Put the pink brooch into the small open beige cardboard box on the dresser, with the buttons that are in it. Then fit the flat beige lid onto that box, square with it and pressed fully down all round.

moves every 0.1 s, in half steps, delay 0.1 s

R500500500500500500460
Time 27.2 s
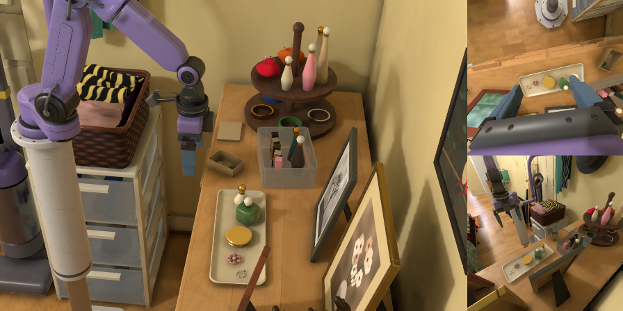C537 R482707514500600500510500600094e427613527

R503506497500494500460
R508518494500488500460
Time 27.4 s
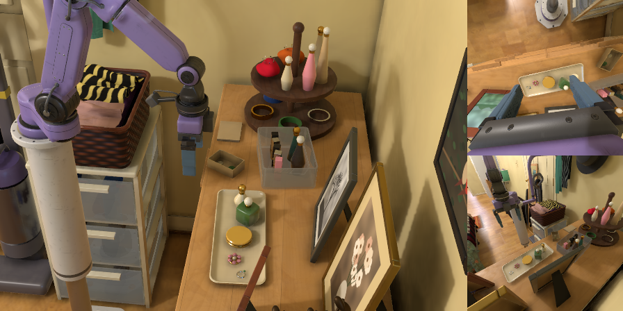C537 R482707513500600500509500600094e427613527

R515530489500480500500
R519540485500470500500
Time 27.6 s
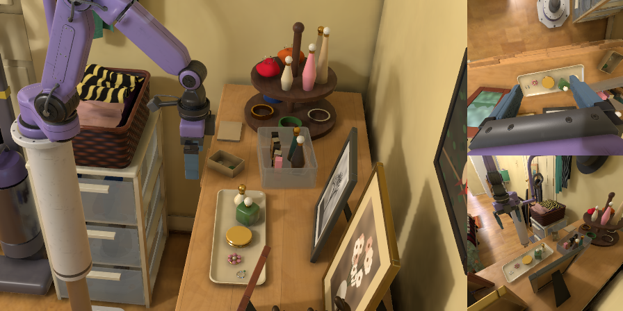C537 R483710513500600500503500600080e429614527

R520544483500466500480
R521546481500464500500
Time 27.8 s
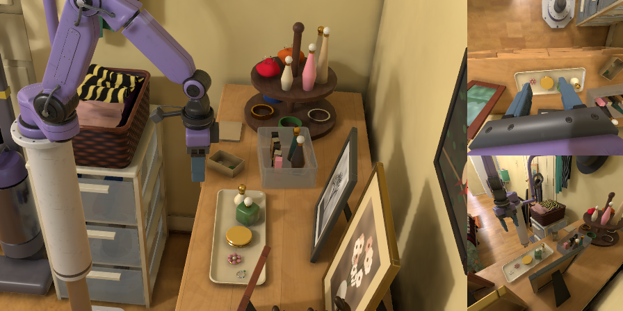C537 R486715511500600500491500600054e433615525

R521548481500464500500
R524548481498466499500
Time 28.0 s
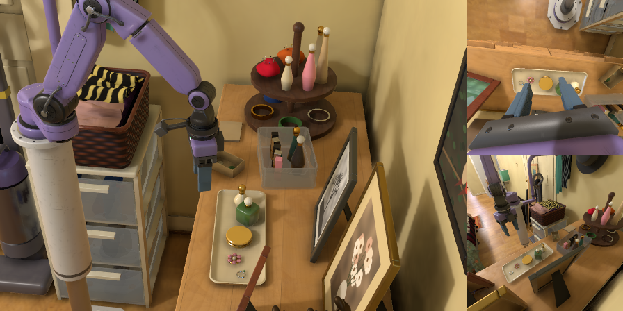C537 R488720509500600500477500597050e438618523

R524548481498466499500
R521548481500464500500
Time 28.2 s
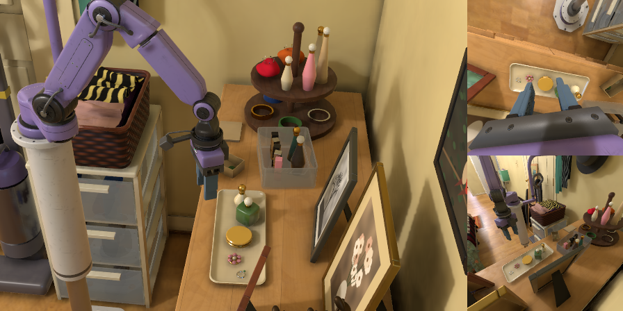C537 R491725507500600500464500593044e443621521

R521548481500464500500
R523548480500464500500
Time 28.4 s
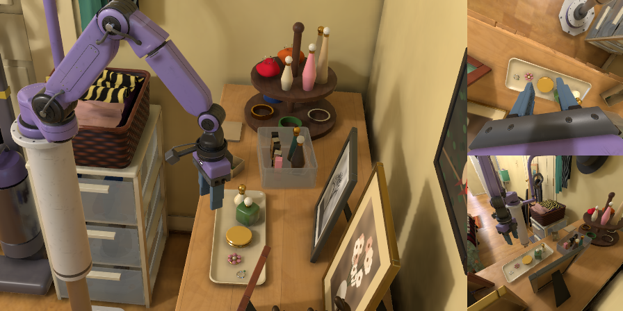C537 R493731504500600500451500587044e447625519

R523548480500464500500
R521546481500466500500
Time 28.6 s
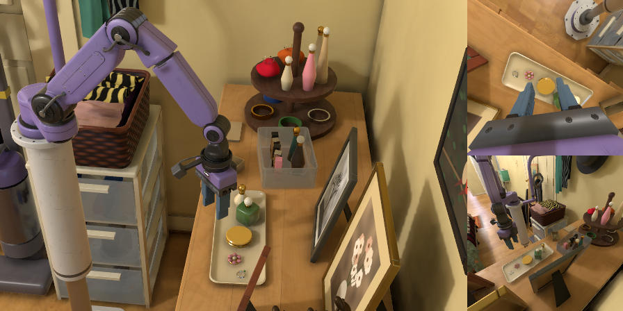C537 R496736502499600500439500579044e451629517

R521546481500466500500
R523548480500464497500
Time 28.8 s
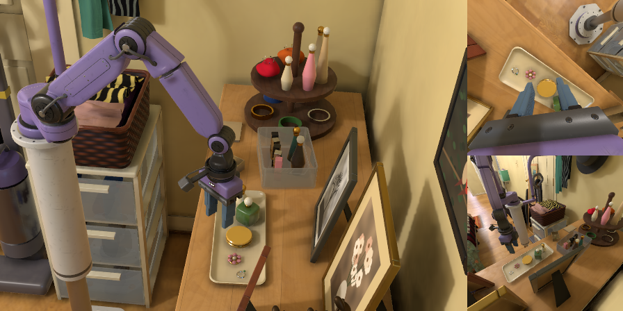C537 R498742500499600500429499571044e455633515

R524548481500464497500
R523548483500466500500
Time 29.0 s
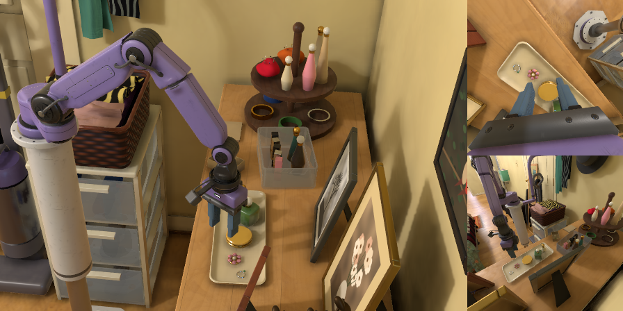C537 R501747498500600500420500560044e458638513

R522546484500466500500
R520544483500466500500
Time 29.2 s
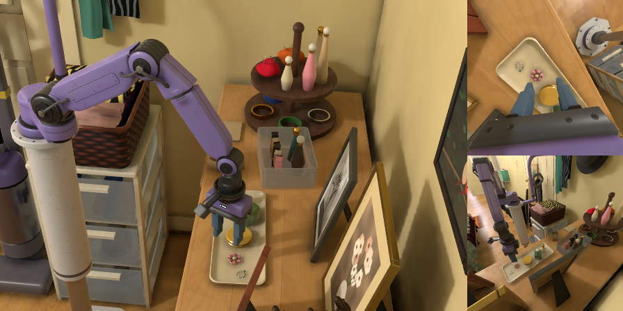C537 R503753496500600500413500549044e462643511

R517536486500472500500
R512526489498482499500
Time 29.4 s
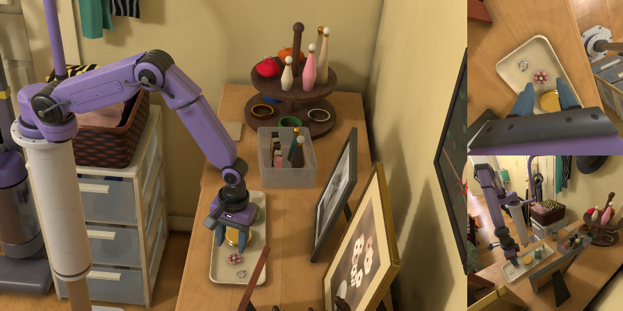C537 R506757494499600500407499537044e464648510

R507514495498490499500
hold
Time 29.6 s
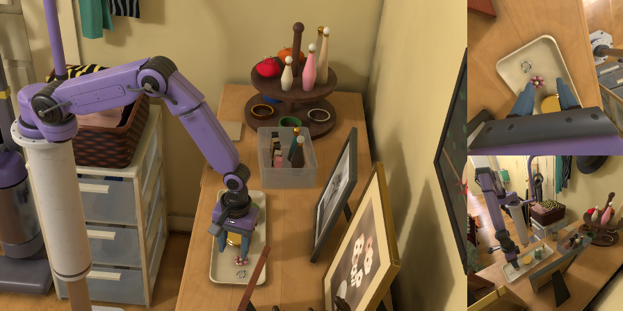C537 R507760493500600500405500532044e466651509

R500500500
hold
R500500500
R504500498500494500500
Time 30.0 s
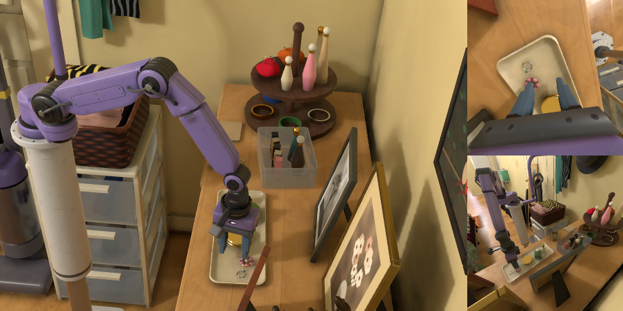C537 R507760493500600500405500531044e466651509

R512500495500486500500
R521500494500478500500
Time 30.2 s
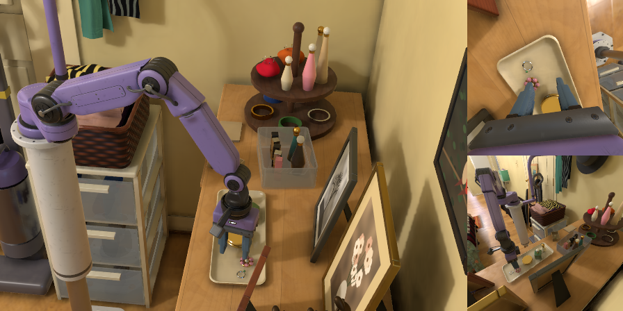C537 R507760493500600500404500529044e466652509

R526500491500472500500
R523500491500474500500
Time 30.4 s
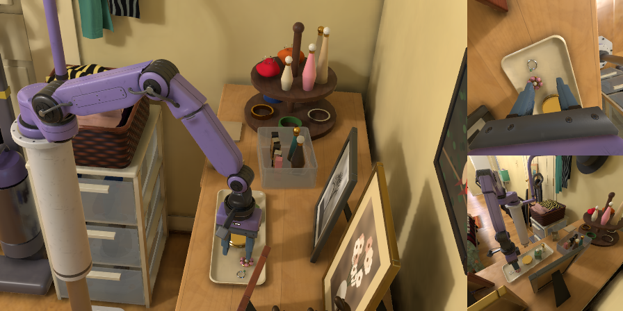C537 R509760492500600500402500521044e467653509

R517500493500480500500
R511498496500488500500
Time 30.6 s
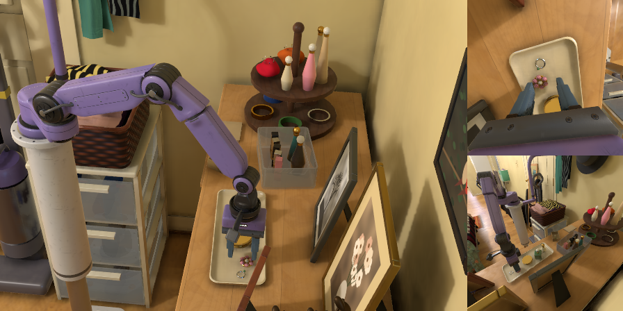C537 R512760491500600500401500511044e468655508

hold
R503500500500498500500
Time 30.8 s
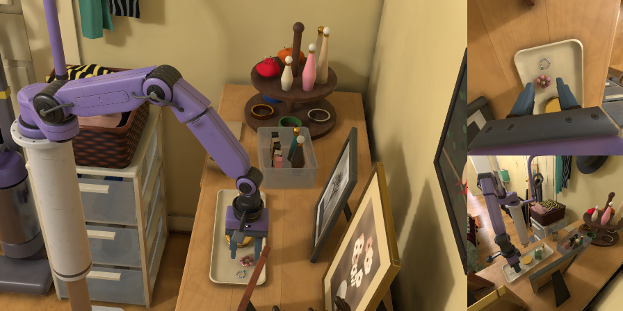C537 R513760491500600500400500506044e468656508

hold
hold
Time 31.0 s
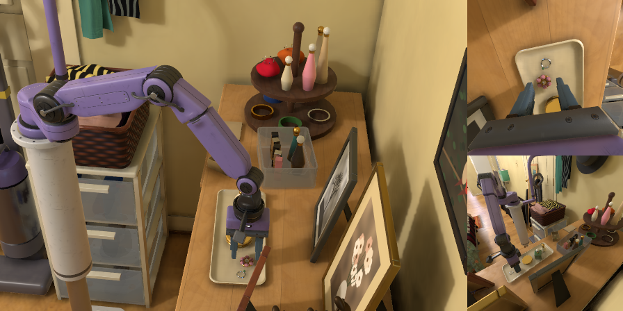C537 R514760491500600500400500505044e468656508

R499508502
R499520502
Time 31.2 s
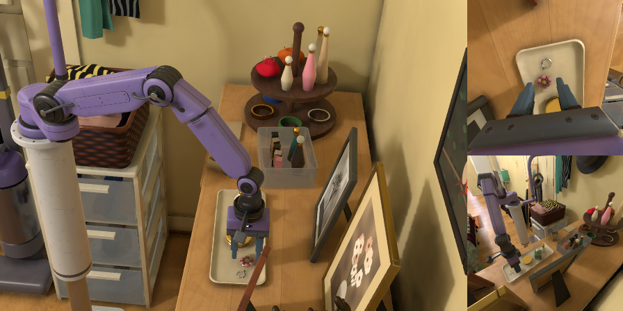C537 R514760491500600500400500505044e468656508

R502526501
R503526500
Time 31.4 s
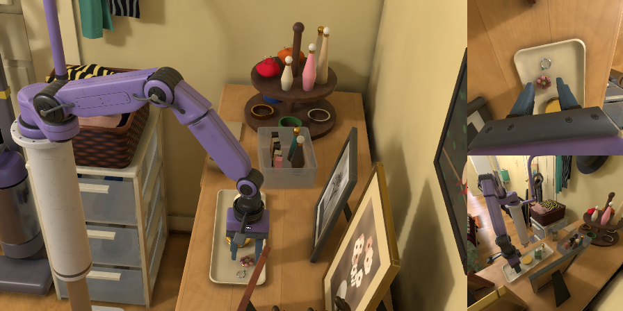C537 R514762491500600500400500505044e469657508

R500518500
hold
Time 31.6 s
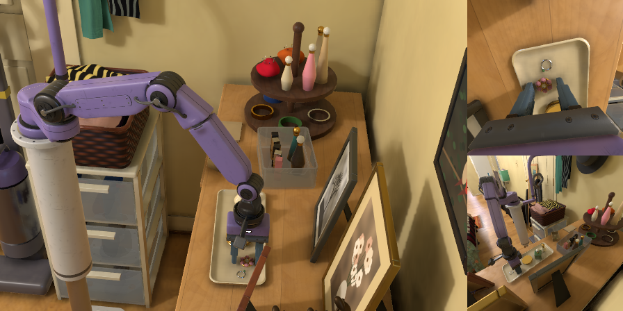C537 R514765491500600500400500505044e470660508

R500502500
R500500500500500500487
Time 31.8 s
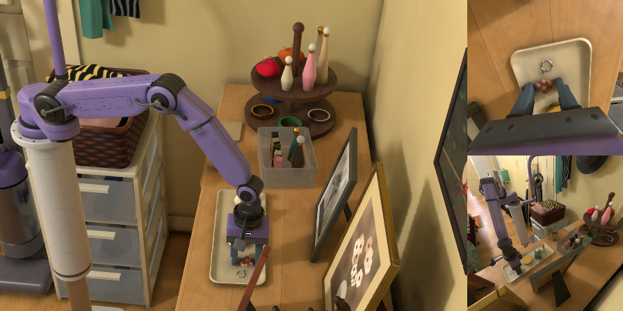C537 R514766491500600500400500505044e470660508

R500500500
hold
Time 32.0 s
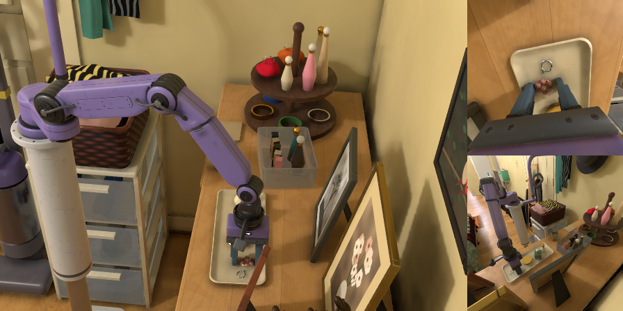C537 R514766491500600500400500505044e470660508

hold
hold
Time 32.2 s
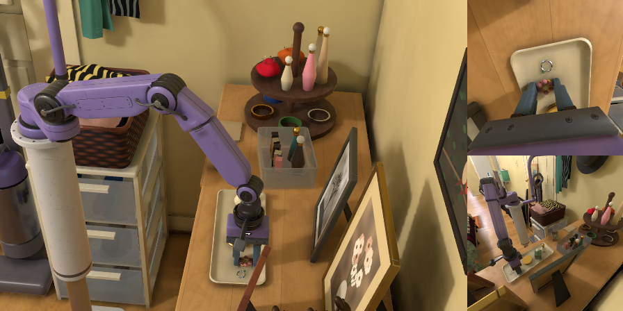C537 R514766491500600500400500505035e470660508

hold
R499478502500502500495
R499452504500506500500
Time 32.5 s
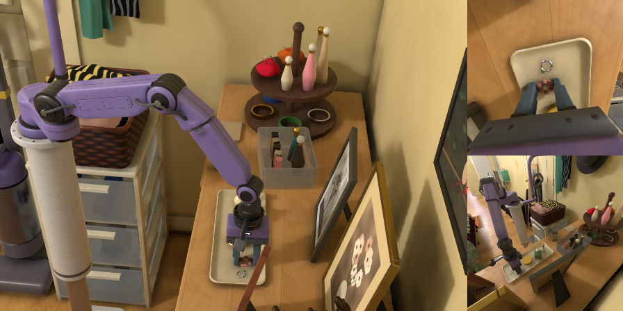C537 R514765491500600500400500505035e470660508

R498428517500510500500
R497418534500514500500
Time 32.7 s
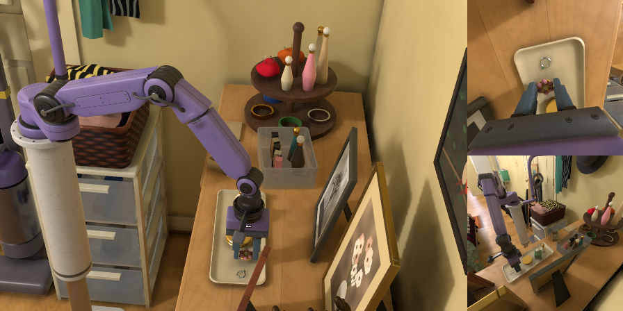C537 R514759492500600500400500508034e469656509

R494426559500516500500e476440537
R490444579502518501500
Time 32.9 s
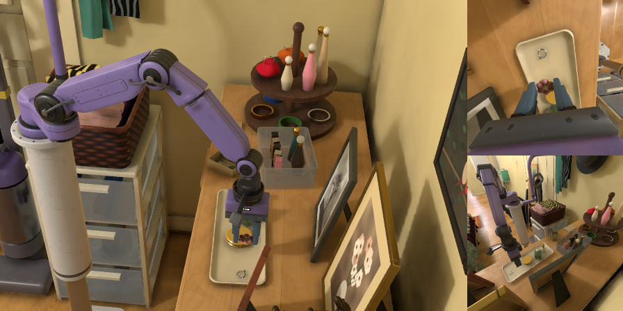C537 R513749497501600500401501514034e466648512

R487464592502518501500
R487482600500516500500
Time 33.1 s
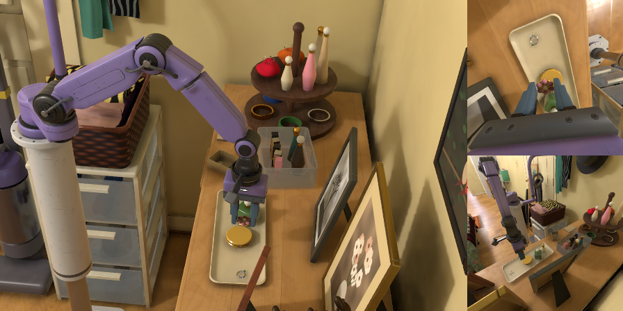C537 R512744506500600500402500521034e464643517

R486494602500514500500
R486498602500514500500
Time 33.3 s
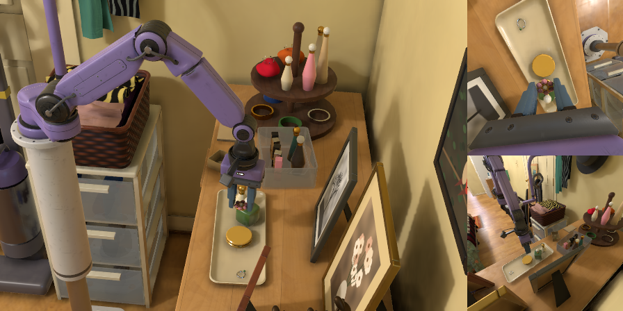C537 R510742518500600500404500527034e463638523

R487500603502514501500
R487500603502514501500
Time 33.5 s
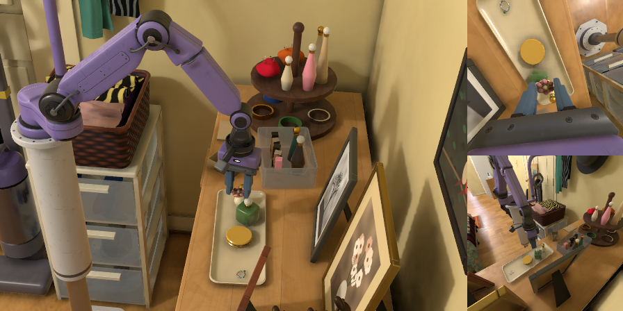C537 R509742529500600499405500532034e463636530

R487500603500516500500
R487500600500516500500
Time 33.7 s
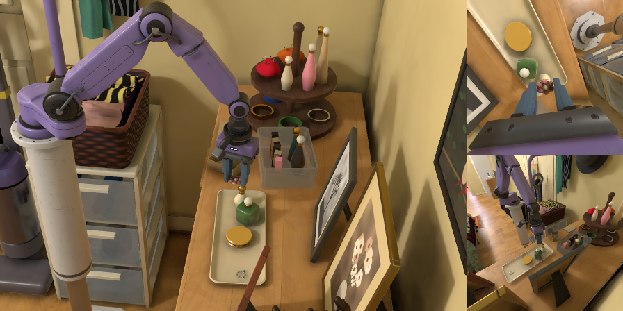C537 R507742541500600500407500537034e463634537

R487500600500514500500
R486502602500514500500
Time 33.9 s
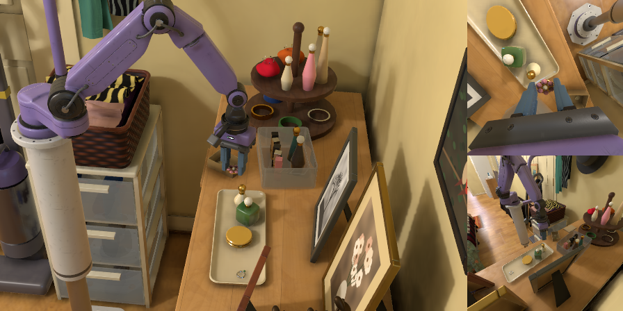C537 R506742552500600500410500543034e463633544

R486508602500514500500
R487514600503516500500e501512559
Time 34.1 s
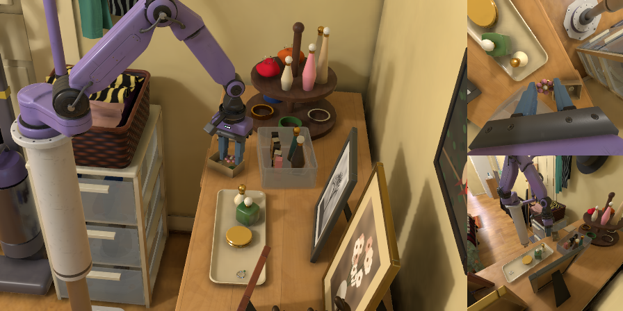C537 R504743564500600499412500548034e463633551

R488528590503516500500e507522556
R490540576500514500500e515528553
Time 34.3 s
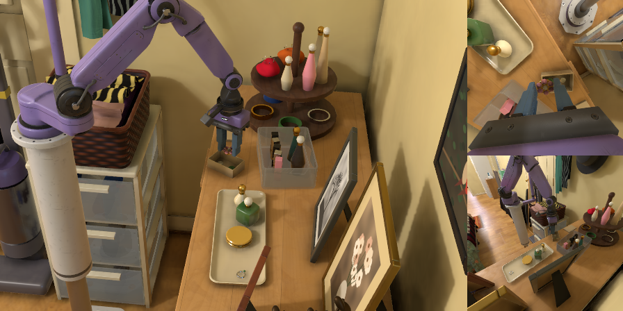C537 R502745575500600500415500553034e464634558

R495542549500510500500
R499538520500506500500
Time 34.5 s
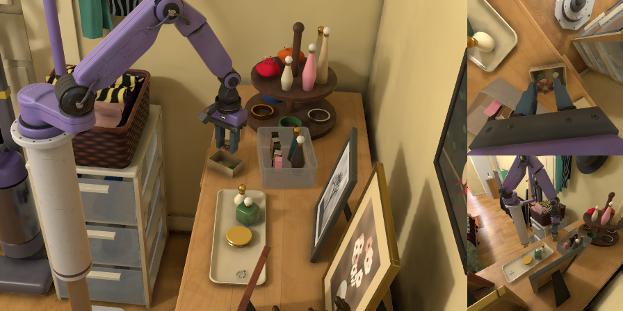C537 R501748581500600500417500556034e465637565

R500522506
R500506500
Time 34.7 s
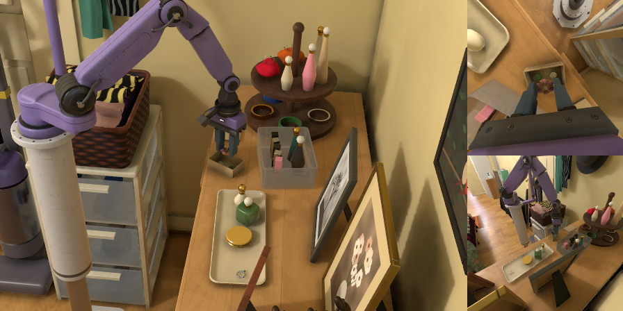C537 R501754584500600500419500559034e467640567

hold
hold
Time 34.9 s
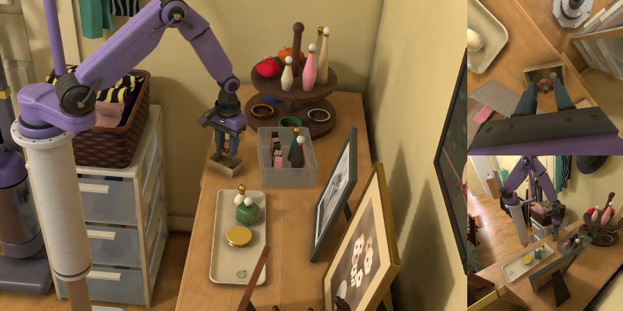C537 R501754584500600500419500559034e467641568

R500514500
R500530500
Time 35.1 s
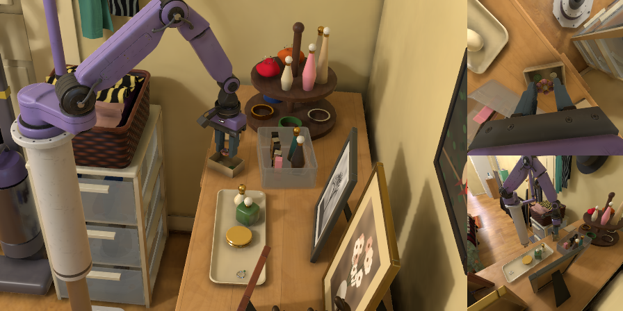C537 R501754584500600500419500559034e467640568

R500536500
R498534499
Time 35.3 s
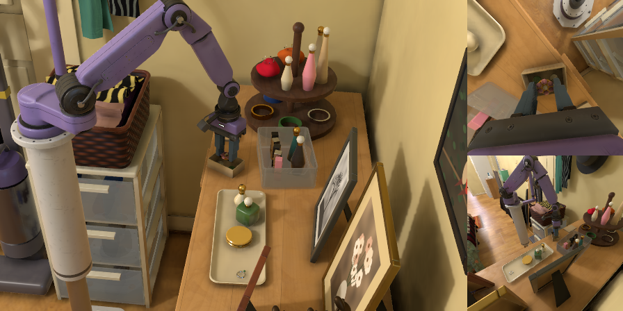C537 R501758584500600500419500559034e469643568

R498532499
R500526500500500500510
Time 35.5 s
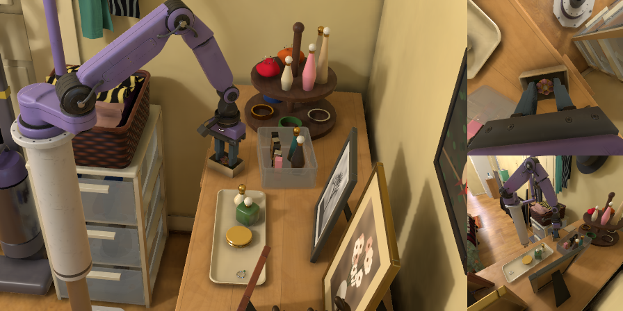C537 R501762583500600500419500559034e470646569

R502514501
hold
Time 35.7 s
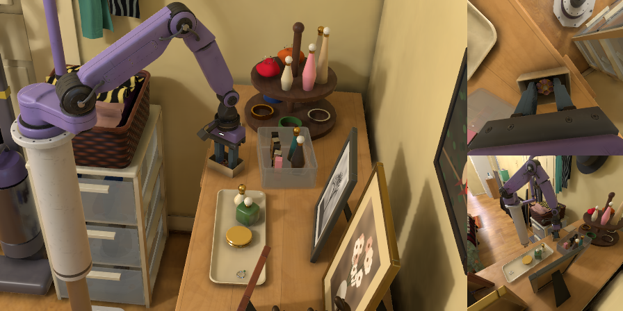C537 R501764583500600500419500559034e472648570

R500500500
hold
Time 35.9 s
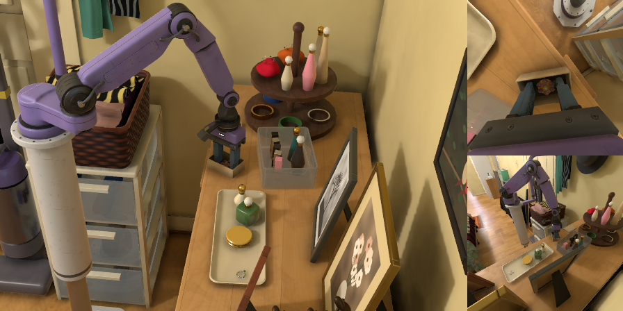C537 R501765584500600500419500559044e472648570

hold
R499480502
R499458502
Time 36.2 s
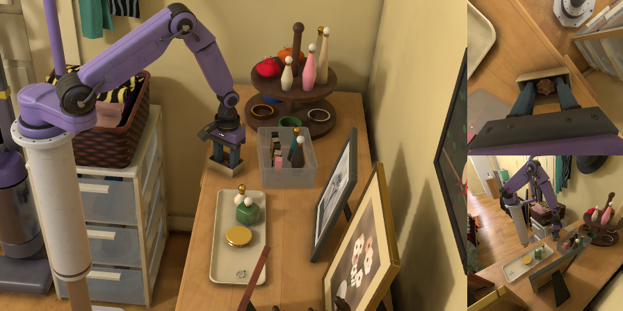C537 R501765583500600500419500559044e472648570

R500448506500492500500
R501450517500486500537
